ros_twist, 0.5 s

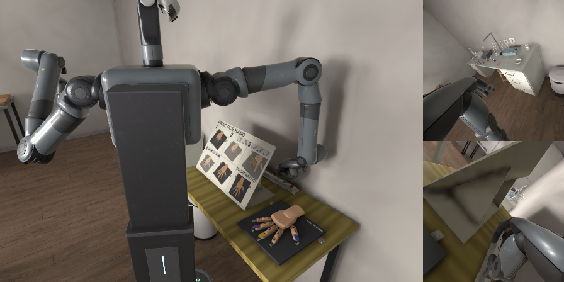R 181 -563 87, 14 -8 -99, 81 59 6, 12, tips 17 26 107, 26 66 109, 6 44 75, -13 40 67. L 374 450 440, 0 0 -100, -100 0 0, 96, tips 17 13 122, 29 -106 123, 6 -107 125, -18 -107 121. Base. Camera -716 -105 716, 91 -9 -42, -10 -99 0

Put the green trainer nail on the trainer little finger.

right_twist: {linear: {x: 0.119, y: -0.063, z: -0.055}, angular: {x: -0.07, y: 0.01, z: -0.39}}
right_gripper: {position: 0.012}
right_thumb: {thumb_x: 0.000, thumb_y: 0.000, thumb_z: 0.000}
right_index: {index_x: 0.000, index_y: 0.000, index_z: 0.000}
right_middle: {middle_x: 0.000, middle_y: 0.000, middle_z: 0.000}
right_ring: {ring_x: 0.000, ring_y: 0.000, ring_z: 0.000}
left_twist: {linear: {x: 0.000, y: 0.000, z: 0.000}, angular: {x: 0.00, y: 0.00, z: 0.00}}
left_gripper: {position: 0.096}
left_thumb: {thumb_x: 0.000, thumb_y: 0.000, thumb_z: 0.000}
left_index: {index_x: 0.000, index_y: 0.000, index_z: 0.000}
left_middle: {middle_x: 0.000, middle_y: 0.000, middle_z: 0.000}
left_ring: {ring_x: 0.000, ring_y: 0.000, ring_z: 0.000}
cmd_vel: {linear: {x: 0.000, y: 0.000}, angular: {z: 0.000}}
